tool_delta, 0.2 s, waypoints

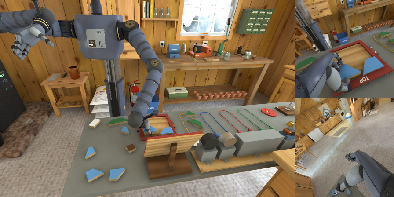R -442 118 572, 60 52 -61, -77 17 -61, 96, tips 15 -12 123, 21 106 124, 4 106 125, -13 107 122, -28 104 102. L 26 587 621, 41 91 7, 16 0 -99, 28, tips 17 -18 107, 16 -77 108, 6 -45 63, -10 -43 57, -22 -42 51. Base. Camera 1428, 1 51 86, 100 -2 0

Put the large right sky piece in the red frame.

R500500500500500500500t500500500 L499502502501501502485t500490497i501511496m500500500r500500500l500500500 B500500500
